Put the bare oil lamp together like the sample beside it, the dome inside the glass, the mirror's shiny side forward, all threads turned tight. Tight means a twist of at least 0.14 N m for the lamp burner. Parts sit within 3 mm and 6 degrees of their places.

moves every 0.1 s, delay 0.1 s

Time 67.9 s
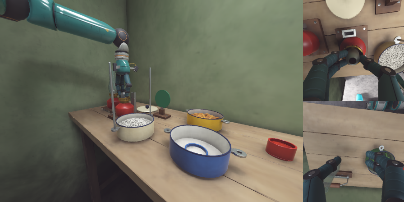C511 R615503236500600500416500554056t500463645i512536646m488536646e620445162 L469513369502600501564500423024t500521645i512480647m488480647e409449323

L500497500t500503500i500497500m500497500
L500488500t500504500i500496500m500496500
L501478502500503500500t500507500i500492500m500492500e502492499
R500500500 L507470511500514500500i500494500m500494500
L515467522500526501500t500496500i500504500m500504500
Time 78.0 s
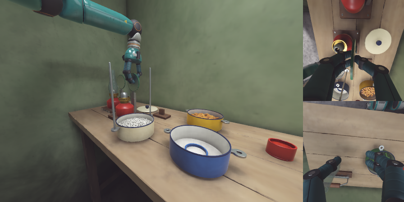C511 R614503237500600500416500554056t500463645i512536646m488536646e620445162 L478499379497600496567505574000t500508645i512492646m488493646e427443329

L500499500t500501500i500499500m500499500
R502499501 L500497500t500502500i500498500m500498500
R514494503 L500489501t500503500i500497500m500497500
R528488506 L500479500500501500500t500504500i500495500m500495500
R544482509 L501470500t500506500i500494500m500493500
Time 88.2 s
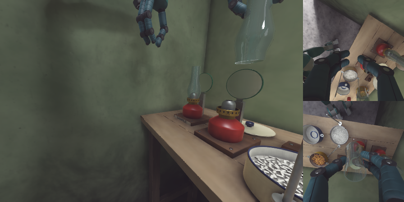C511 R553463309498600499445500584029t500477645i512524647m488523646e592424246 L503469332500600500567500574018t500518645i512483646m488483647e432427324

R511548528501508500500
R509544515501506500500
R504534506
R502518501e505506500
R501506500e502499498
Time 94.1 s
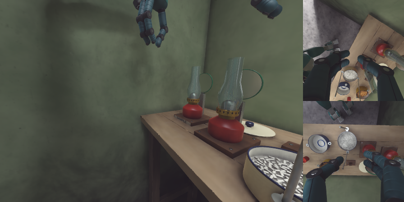C511 R552469289500600501454500589045t500468646i512531647m488531647e603426236 L503469332500600500567500574018t500518645i512483646m488483647e432427324

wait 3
R499500500
hold
hold
R500500501
hold
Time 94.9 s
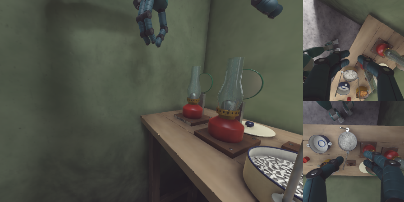C511 R552469289500600500454500589045t500468646i512531647m488531647e603426236 L503469332500600500567500574018t500518645i512483646m488483647e432427324

hold
hold
hold
hold
hold
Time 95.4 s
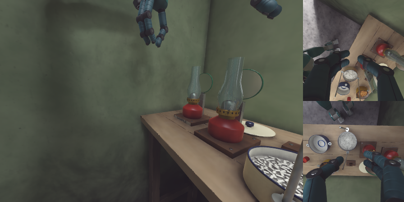C511 R552469289500600500454500589045t500468646i512531647m488531647e603426237 L503469332500600500567500574018t500518645i512483646m488483647e432427324

hold
hold
hold
hold
hold
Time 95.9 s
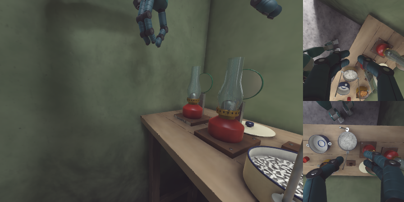C511 R552469289500600500454500589045t500468646i512531647m488531647e603426237 L503469332500600500567500574018t500518645i512483646m488483647e432427324

done
